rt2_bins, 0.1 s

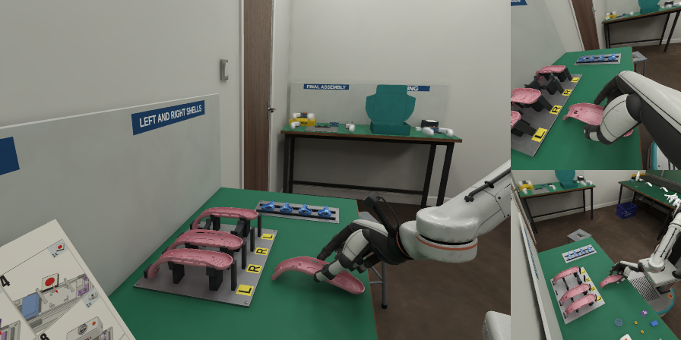R 563 130 55, 68 15 -72, 18 -98 -3, 38, tips 21 26 177, 21 108 178, 9 62 105, -14 57 94, -30 55 85. Base. Camera 425 784 476, 41 -86 -29, -90 -43 1

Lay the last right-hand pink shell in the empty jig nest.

0 128 128 126 128 128 128 184 128 128 128 128 128 128 128 128 128 128 128 128 128 128 128 128 128 128
